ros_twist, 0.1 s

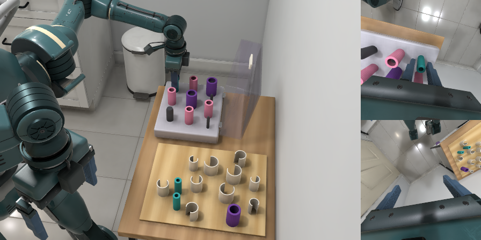R 404 -103 442, 0 0 -100, 0 100 0, 110. L 174 598 87, 0 0 -100, -38 92 0, 30. Base. Camera 765 -342 1040, -36 59 -72, 86 52 0

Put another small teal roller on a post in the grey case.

right_twist: {linear: {x: 0.000, y: 0.000, z: 0.000}, angular: {x: 0.00, y: 0.00, z: 0.00}}
right_gripper: {position: 0.110}
left_twist: {linear: {x: 0.000, y: 0.000, z: 0.041}, angular: {x: 0.00, y: 0.00, z: 0.00}}
left_gripper: {position: 0.030}
cmd_vel: {linear: {x: 0.000, y: 0.000}, angular: {z: 0.00}}
